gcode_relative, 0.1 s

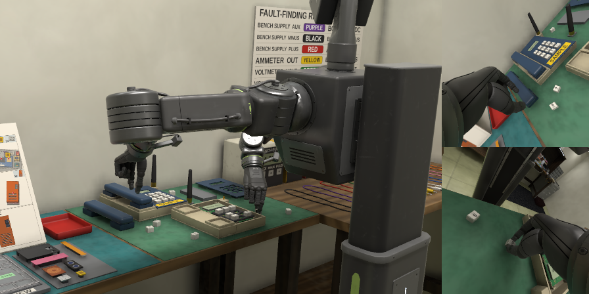R 334 -69 17, 1 0 -100, -81 59 -1, 2, tips 13 29 105, 13 50 105, 5 37 61, -9 34 54, -18 33 49. L 428 292 117, 0 0 -100, -98 17 0, 12, tips 12 -22 105, 13 -57 106, 5 -36 62, -9 -34 55, -19 -34 49. Base. Camera -717 1120 526, 70 -68 -21, -69 -72 5

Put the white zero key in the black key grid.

T1 G91 G1 X-0.4 Y0.9 Z9.8 A0.0 B0.0 C-0.2 S0.2
T1 M100 (middle) 0.0 0.2 -1.7
T1 M100 (ring) 0.0 0.0 -0.9
T1 M100 (little) 0.9 0.0 -1.0
T2 G91 G1 X0.0 Y0.0 Z0.0 A0.0 B0.0 C0.0 S12.4
